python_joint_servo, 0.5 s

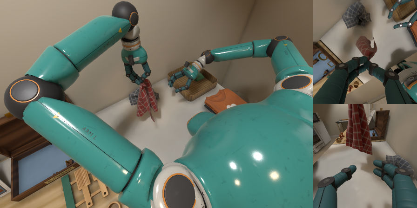R joints 67 71 -70 102 152 -41 4, 447 -89 962, 0 91 -41, 100 0 -1, 39, tips 0 -29 146, 12 28 147, -12 28 147. L joints 120 57 -79 99 -63 95 -62, 425 105 1142, -1 0 -100, -64 -76 1, 0, tips 0 6 145, 12 -2 147, -12 -3 147. Torso joints 474. Base. Camera 1 254 1545, 55 -27 -79, -53 -85 -8
right.servo_j([1.176, 1.232, -1.226, 1.783, 2.658, -0.719, 0.073])
right.gripper.move(0.039)
right.move_thumb(0.000, -0.029, 0.146)
right.move_index(0.012, 0.028, 0.147)
right.move_middle(-0.012, 0.028, 0.147)
left.servo_j([2.094, 0.997, -1.374, 1.722, -1.102, 1.662, -1.074])
left.gripper.move(0.000)
left.move_thumb(0.000, 0.006, 0.145)
left.move_index(0.012, -0.002, 0.147)
left.move_middle(-0.012, -0.003, 0.147)
torso.move(0.474)
base.move(0.000, 0.000, 0.000)

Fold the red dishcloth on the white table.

right.servo_j([1.179, 1.236, -1.224, 1.787, 2.658, -0.718, 0.075])
right.move_thumb(0.000, -0.029, 0.145)
right.move_index(0.012, 0.027, 0.147)
right.move_middle(-0.012, 0.027, 0.147)
left.servo_j([2.018, 0.979, -1.274, 1.718, -1.156, 1.717, -1.837])
left.move_thumb(0.000, -0.008, 0.137)
left.move_index(0.012, 0.010, 0.140)
left.move_middle(-0.012, 0.009, 0.140)
torso.move(0.473)
